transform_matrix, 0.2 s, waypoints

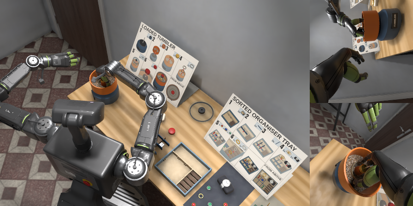R 479 223 117, 0 0 -100, 42 91 0, 43, tips 15 7 124, 15 87 125, 6 44 66, -10 42 59, -22 41 53. L 502 422 177, 85 -1 -53, -13 97 -22, 37, tips 15 -21 125, 24 -73 126, 6 -73 125, -10 -40 66, -21 -39 59. Base. Camera -410 -534 1522, 51 26 -82, 44 -90 -1
right matrix: -0.907 0.421 0.005 0.479 0.421 0.907 -0.002 0.223 -0.005 0.001 -1.000 0.117; gripper: 0.043; thumb: 0.015 0.007 0.124; index: 0.015 0.087 0.125; middle: 0.006 0.044 0.066; ring: -0.010 0.042 0.059; little: -0.022 0.041 0.053
left matrix: -0.513 -0.132 0.848 0.502 -0.259 0.966 -0.007 0.422 -0.818 -0.224 -0.530 0.177; gripper: 0.037; thumb: 0.015 -0.021 0.125; index: 0.024 -0.073 0.126; middle: 0.006 -0.073 0.125; ring: -0.010 -0.040 0.066; little: -0.021 -0.039 0.059
base: 0.000 0.000 0.000

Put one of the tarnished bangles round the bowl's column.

right matrix: -0.908 0.418 0.007 0.476 0.418 0.908 -0.004 0.225 -0.008 -0.001 -1.000 0.117; gripper: 0.047; thumb: 0.015 0.004 0.124; index: 0.015 0.091 0.125; middle: 0.006 0.044 0.067; ring: -0.010 0.041 0.059; little: -0.021 0.041 0.053
left matrix: -0.513 -0.132 0.848 0.502 -0.260 0.966 -0.007 0.423 -0.818 -0.224 -0.529 0.177; thumb: 0.016 -0.021 0.125; ring: -0.010 -0.040 0.065
